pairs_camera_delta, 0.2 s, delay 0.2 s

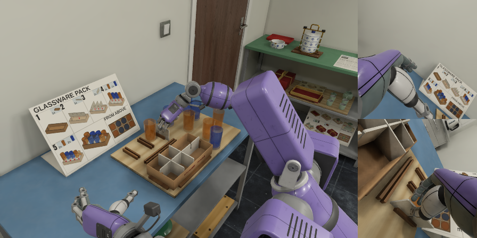R -65 39 1242, -37 59 72, -61 43 -66, 11, tips 15 34 124, 24 60 125, 6 60 125, -10 40 66. L -164 173 621, -8 -26 96, 100 3 9, 96, tips 15 12 123, 21 -106 124, 4 -106 125, -13 -107 122. Base. Camera 815, 3 -83 -56

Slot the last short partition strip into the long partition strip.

R: position x=+0 y=+16 z=+11 rotation rx=+0.0 ry=-0.1 rz=+0.0 grip=-11 thumb thumb_x=+0 thumb_y=+8 thumb_z=+0 index index_x=+0 index_y=-8 index_z=+0 middle middle_x=+0 middle_y=-9 middle_z=+0 ring ring_x=+0 ring_y=+0 ring_z=+0 | L: position x=+0 y=+0 z=+0 | base forward=+0 left=+0 turn_left=+0.0
